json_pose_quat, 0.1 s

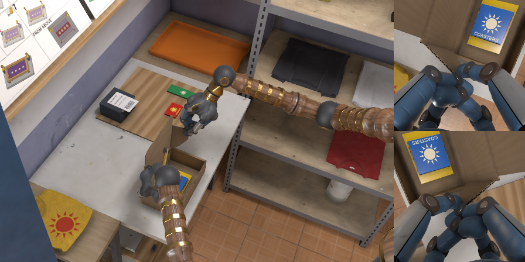R 790 -307 191, 31 34 -89, 50 -85 -16, 0, tips 0 -7 178, -16 0 151, 0 9 170, 25 0 113. L 791 -27 191, 34 -37 -86, -51 -84 16, 0, tips 0 7 177, -15 0 152, 0 -9 170, 25 0 113. Base. Camera 381 783 1555, 21 -62 -76, -92 -40 7
{"right": {"position": [0.790, -0.307, 0.191], "rotation": [0.133, -0.942, -0.236, -0.199], "gripper": 0.000, "thumb": [0.000, -0.007, 0.178], "index": [-0.016, 0.000, 0.151], "middle": [0.000, 0.009, 0.170], "ring": [0.025, 0.000, 0.113]}, "left": {"position": [0.791, -0.027, 0.191], "rotation": [0.144, 0.935, -0.239, 0.220], "gripper": 0.000, "thumb": [0.000, 0.007, 0.177], "index": [-0.015, 0.000, 0.152], "middle": [0.000, -0.009, 0.170], "ring": [0.025, 0.000, 0.113]}, "base": [0.000, 0.000, 0.000]}

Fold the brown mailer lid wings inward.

{"right": {"position": [0.784, -0.297, 0.189], "rotation": [0.135, -0.953, -0.162, -0.216], "thumb": [0.000, 0.004, 0.170], "index": [-0.018, 0.000, 0.149], "middle": [0.000, 0.000, 0.165], "ring": [0.026, 0.000, 0.114]}, "left": {"position": [0.786, -0.037, 0.190], "rotation": [0.147, 0.944, -0.165, 0.244], "thumb": [0.000, -0.005, 0.170], "index": [-0.018, 0.000, 0.149], "middle": [0.000, 0.001, 0.164], "ring": [0.026, 0.000, 0.114]}}
